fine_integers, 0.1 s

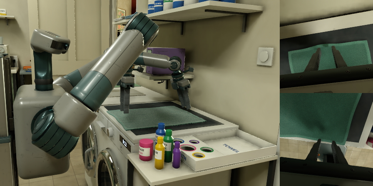R 419 143 135, -1 -2 -100, 0 -100 2, 39. L 817 213 109, 34 0 -94, -1 -100 0, 40. Base. Camera 23 -977 452, 38 90 -19, 92 -39 3
41941,14298,13463,31264,-78,-113,3902,81693,21319,10850,30906,-131,5489,4013,0,0,0

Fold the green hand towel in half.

42248,21159,10662,31303,-164,4,3900,81693,21296,10860,30912,-137,5486,4013,4,-2,0
